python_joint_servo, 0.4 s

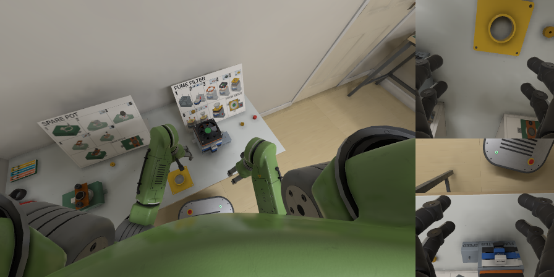R joints -3 -57 42 126 122 145 20, 233 -190 179, 0 0 -100, -26 97 0, 79, tips 18 -48 147, 18 47 146, -18 48 147, -18 -48 147. L joints -22 -40 60 89 126 140 79, 344 91 156, 0 0 -100, -36 93 0, 100, tips 18 58 147, 18 -58 147, -18 -57 147, -18 57 147. Torso joints 810. Base. Camera 94 -11 856, 44 -7 -89, -17 -99 0
right.servo_j([-0.047, -0.987, 0.740, 2.196, 2.136, 2.531, 0.351])
right.gripper.move(0.079)
right.move_thumb(0.018, -0.048, 0.147)
right.move_index(0.018, 0.047, 0.146)
right.move_middle(-0.018, 0.048, 0.147)
right.move_ring(-0.018, -0.048, 0.147)
left.servo_j([-0.383, -0.699, 1.044, 1.559, 2.198, 2.448, 1.375])
left.gripper.move(0.100)
left.move_thumb(0.018, 0.058, 0.147)
left.move_index(0.018, -0.058, 0.147)
left.move_middle(-0.018, -0.057, 0.147)
left.move_ring(-0.018, 0.057, 0.147)
torso.move(0.810)
base.move(0.000, 0.000, 0.000)

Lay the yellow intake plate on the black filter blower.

right.servo_j([-0.047, -0.986, 0.741, 2.194, 2.135, 2.531, 0.350])
right.gripper.move(0.080)
right.move_index(0.018, 0.048, 0.146)
left.servo_j([-0.392, -0.786, 0.817, 1.720, 2.379, 2.179, 1.460])
left.gripper.move(0.074)
left.move_thumb(0.018, 0.048, 0.147)
left.move_index(0.018, -0.041, 0.147)
left.move_middle(-0.018, -0.041, 0.147)
left.move_ring(-0.018, 0.044, 0.147)
